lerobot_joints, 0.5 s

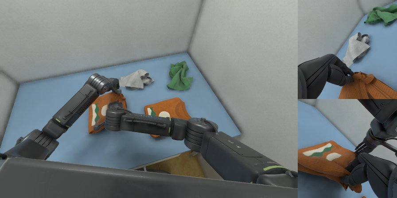R joints 41 -6 -87 84 2 -75 69, 397 204 895, 8 4 -100, 91 40 9, 2, tips 13 27 106, 18 42 105, 3 42 106, -11 39 102, -23 75 92. L joints 19 34 -30 99 22 -65 30, 538 229 896, 0 0 -100, -100 5 0, 0, tips 13 -29 106, 21 -40 105, 2 -41 107, -10 -38 102, -23 -40 92. Torso joints 838. Base. Head 6 57. Camera 123 9 1494, 53 5 -84, 10 -100 0
{"right_j1.pos": 41.1, "right_j2.pos": -6.5, "right_j3.pos": -86.8, "right_j4.pos": 84.4, "right_j5.pos": 2.1, "right_j6.pos": -74.8, "right_j7.pos": 68.7, "right_grip.pos": 2, "right_thumb_x.pos": 12.8, "right_thumb_y.pos": 27.5, "right_thumb_z.pos": 105.6, "right_index_x.pos": 18.5, "right_index_y.pos": 41.7, "right_index_z.pos": 105.4, "right_middle_x.pos": 3.3, "right_middle_y.pos": 42.1, "right_middle_z.pos": 105.8, "right_ring_x.pos": -10.5, "right_ring_y.pos": 38.6, "right_ring_z.pos": 102.0, "right_little_x.pos": -23.1, "right_little_y.pos": 75.0, "right_little_z.pos": 91.7, "left_j1.pos": 18.5, "left_j2.pos": 34.5, "left_j3.pos": -29.5, "left_j4.pos": 98.7, "left_j5.pos": 21.6, "left_j6.pos": -64.5, "left_j7.pos": 29.5, "left_grip.pos": 0, "left_thumb_x.pos": 12.7, "left_thumb_y.pos": -28.5, "left_thumb_z.pos": 105.8, "left_index_x.pos": 20.8, "left_index_y.pos": -40.0, "left_index_z.pos": 104.8, "left_middle_x.pos": 2.0, "left_middle_y.pos": -41.2, "left_middle_z.pos": 107.2, "left_ring_x.pos": -10.4, "left_ring_y.pos": -38.4, "left_ring_z.pos": 102.4, "left_little_x.pos": -23.5, "left_little_y.pos": -40.2, "left_little_z.pos": 91.6, "t1.pos": 837.9, "forward.pos": 0.0, "left.pos": 0.0, "turn_left.pos": 0.0, "pan.pos": 5.6, "tilt.pos": 57.4}

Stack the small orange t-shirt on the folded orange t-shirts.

{"right_j1.pos": 52.9, "right_j2.pos": -2.9, "right_j3.pos": -92.3, "right_j4.pos": 97.0, "right_j5.pos": 13.3, "right_j6.pos": -82.0, "right_j7.pos": 74.9, "right_grip.pos": 0, "right_thumb_x.pos": 14.3, "right_thumb_y.pos": 49.4, "right_thumb_z.pos": 97.7, "right_index_x.pos": 16.4, "right_index_y.pos": 31.5, "right_index_z.pos": 101.2, "right_middle_x.pos": 3.8, "right_middle_y.pos": 36.2, "right_middle_z.pos": 102.8, "right_ring_x.pos": -10.4, "right_ring_y.pos": 39.0, "right_ring_z.pos": 101.7, "right_little_x.pos": -22.9, "right_little_y.pos": 75.3, "right_little_z.pos": 91.9, "left_j1.pos": 19.9, "left_j2.pos": 35.5, "left_j3.pos": -28.2, "left_j4.pos": 108.2, "left_j5.pos": 22.0, "left_j6.pos": -74.8, "left_j7.pos": 32.9, "left_grip.pos": 0, "left_thumb_x.pos": 14.2, "left_thumb_y.pos": -49.8, "left_thumb_z.pos": 98.6, "left_index_x.pos": 16.8, "left_index_y.pos": -30.9, "left_index_z.pos": 100.8, "left_middle_x.pos": 3.7, "left_middle_y.pos": -33.5, "left_middle_z.pos": 103.2, "left_ring_x.pos": -10.1, "left_ring_y.pos": -38.3, "left_ring_z.pos": 101.8, "left_little_x.pos": -23.4, "left_little_y.pos": -40.2, "left_little_z.pos": 91.6, "t1.pos": 837.8, "forward.pos": 0.0, "left.pos": -0.1, "turn_left.pos": 0.0, "pan.pos": 5.6, "tilt.pos": 57.3}
